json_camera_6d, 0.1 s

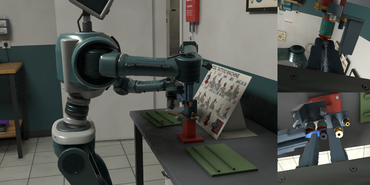R 212 24 1475, 2 98 21, 25 19 -95, 18. L 203 38 1523, 20 37 -91, 98 -7 18, 9. Base. Camera 1379, -3 -98 -22
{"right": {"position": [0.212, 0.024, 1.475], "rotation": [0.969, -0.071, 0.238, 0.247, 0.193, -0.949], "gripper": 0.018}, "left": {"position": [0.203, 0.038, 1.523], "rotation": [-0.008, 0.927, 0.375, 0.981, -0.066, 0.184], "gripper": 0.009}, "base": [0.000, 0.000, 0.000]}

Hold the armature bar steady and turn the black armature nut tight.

{"right": {"position": [0.211, 0.024, 1.475], "rotation": [0.734, -0.161, 0.660, 0.679, 0.136, -0.722], "gripper": 0.018}, "left": {"position": [0.202, 0.038, 1.523], "rotation": [-0.008, 0.928, 0.374, 0.981, -0.066, 0.184], "gripper": 0.006}, "base": [0.000, 0.000, 0.000]}
